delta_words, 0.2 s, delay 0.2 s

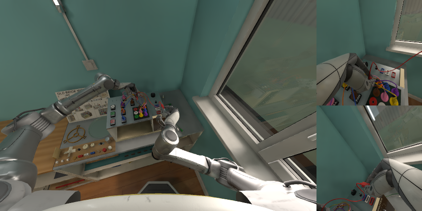R 33 471 390, -46 40 80, 87 0 50, 0, tips 17 40 134, 17 63 135, 7 48 68, -11 47 60. L -154 520 529, 42 87 -25, -51 0 -86, 0, tips 17 -41 133, 18 -62 135, 7 -48 68, -11 -47 60. Base. Head 0 49. Camera 1636, 0 75 66, 100 0 0

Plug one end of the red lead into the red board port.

R left 22 down 49 away 2 tipnear 5 tipright 3 close 1t501513496i502487495m500500500r500500500 L left 10 down 1 near 3 tipaway 0t504472487i504527486m500500500r500501500 B500500500 E499500
